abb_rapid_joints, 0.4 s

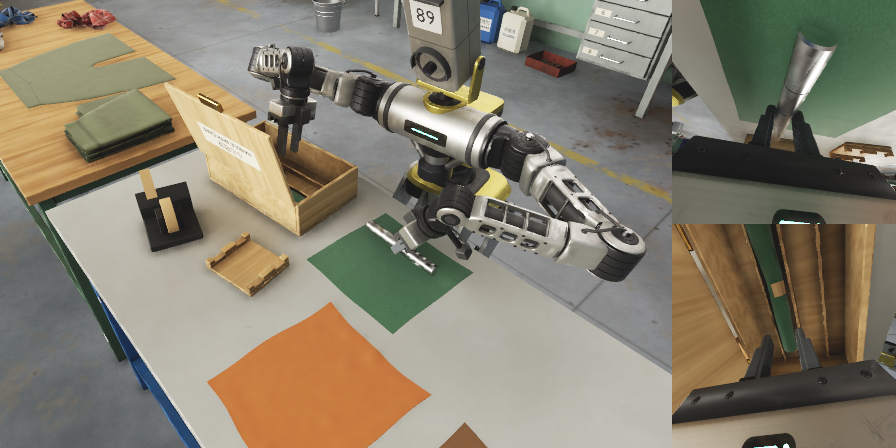R joints 110 68 -74 131 107 -105 -23, 328 -247 138, 24 -1 -97, -97 2 -24, 31. L joints 84 60 -75 126 -70 73 -32, 333 111 43, -7 -52 -85, 99 -13 0, 25. Torso joints 229. Base. Camera 1009 524 780, -56 -51 -66, -67 74 0
T_ROB_R: MoveAbsJ [109.9,68.0,-73.6,131.2,106.7,-105.2,-22.9], vmax, fine, tool0;
T_ROB_R: g_MoveTo 31.3;
T_ROB_L: MoveAbsJ [83.9,60.2,-74.6,126.5,-69.9,72.7,-32.5], vmax, fine, tool0;
T_ROB_L: g_MoveTo 24.9;
Set_torso [228.9];
Set_base [0.0,0.0,0.0];

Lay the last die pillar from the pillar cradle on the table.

T_ROB_R: MoveAbsJ [109.9,68.0,-73.6,131.3,106.7,-105.1,-22.9], vmax, fine, tool0;
T_ROB_L: MoveAbsJ [82.0,61.3,-75.3,128.1,-71.6,71.0,-32.9], vmax, fine, tool0;
T_ROB_L: g_MoveTo 0.0;
